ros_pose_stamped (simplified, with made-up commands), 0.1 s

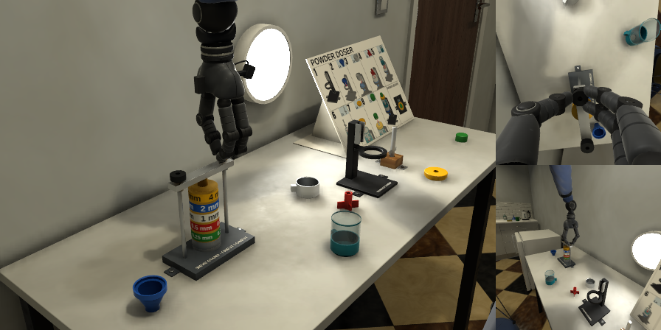R 762 -32 208, 0 0 -100, -100 8 0, 16, tips 0 -20 176, 15 19 177, -15 18 177. Base. Camera -2 564 604, 69 -60 -41, -66 -75 -2
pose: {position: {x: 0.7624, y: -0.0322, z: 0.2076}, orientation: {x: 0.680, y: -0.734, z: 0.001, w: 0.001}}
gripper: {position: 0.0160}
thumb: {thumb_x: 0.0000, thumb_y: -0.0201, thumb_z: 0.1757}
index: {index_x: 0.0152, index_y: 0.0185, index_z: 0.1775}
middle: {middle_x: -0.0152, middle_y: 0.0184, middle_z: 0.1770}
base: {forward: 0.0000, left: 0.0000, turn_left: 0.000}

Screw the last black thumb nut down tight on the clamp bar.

pose: {position: {x: 0.7627, y: -0.0339, z: 0.2080}, orientation: {x: 0.515, y: -0.857, z: -0.001, w: 0.001}}
gripper: {position: 0.0008}
thumb: {thumb_x: 0.0000, thumb_y: -0.0006, thumb_z: 0.1673}
index: {index_x: 0.0152, index_y: 0.0021, index_z: 0.1708}
middle: {middle_x: -0.0152, middle_y: 0.0062, middle_z: 0.1726}
